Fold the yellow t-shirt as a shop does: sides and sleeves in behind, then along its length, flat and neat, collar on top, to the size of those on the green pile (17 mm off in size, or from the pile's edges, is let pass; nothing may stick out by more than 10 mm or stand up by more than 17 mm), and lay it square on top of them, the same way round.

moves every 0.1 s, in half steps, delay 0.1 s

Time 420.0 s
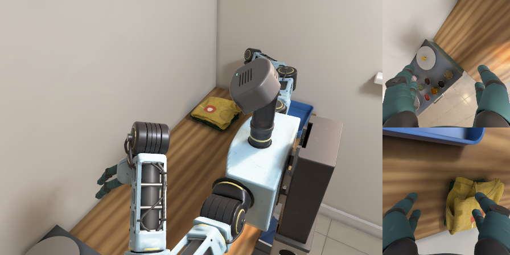C540 R556724585475593475456466417104t519440631i519560631m481560631r481440631e593667526 L454648366461591516592537517112t519566631i519434631m481434631r481567631e479649300

hold
R494500497
R489502496498500500500
R481506494
R476508496498500500500
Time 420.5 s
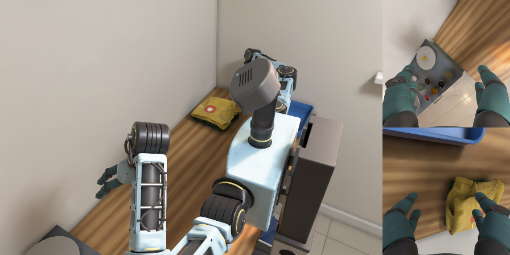C540 R556725585475593475456466417104t519440631i519560631m481560631r481440631e593667526 L454648366461591516592537517112t519566631i519434631m481434631r481567631e479649300

R472508495498500500500
R469508494498500498500
R467510494496500497500
R467512494496500497500
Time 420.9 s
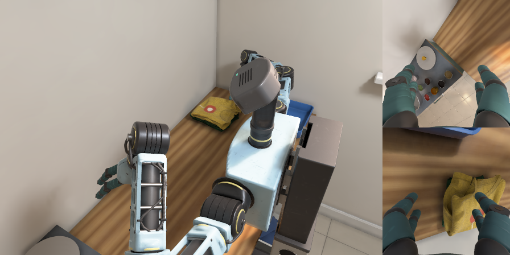C540 R551726585475593473456465417104t519440631i519560631m481560631r481440631e590667528 L454648366461591516592537517112t519566631i519434631m481434631r481567631e479649300

R467512492496500497500
R467512490496500497500
R470510486496500497500
R474510485496500497500
